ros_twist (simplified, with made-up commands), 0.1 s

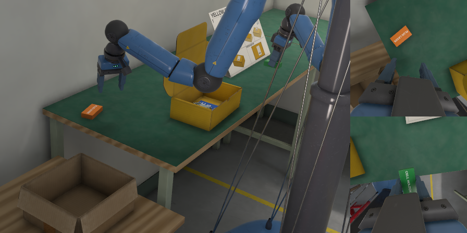R 375 -277 137, 20 9 -98, 35 -94 -1, 37. L 461 454 142, 25 -7 -97, -24 -97 1, 64. Base. Camera -916 1287 870, 69 -56 -46, -60 -80 8

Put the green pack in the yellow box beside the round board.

right_twist: {linear: {x: 0.069, y: 0.259, z: -0.028}, angular: {x: 0.02, y: -0.07, z: 1.40}}
right_gripper: {position: 0.035}
left_twist: {linear: {x: 0.000, y: 0.000, z: 0.000}, angular: {x: 0.00, y: 0.00, z: 0.00}}
left_gripper: {position: 0.064}
cmd_vel: {linear: {x: 0.000, y: 0.000}, angular: {z: 0.00}}
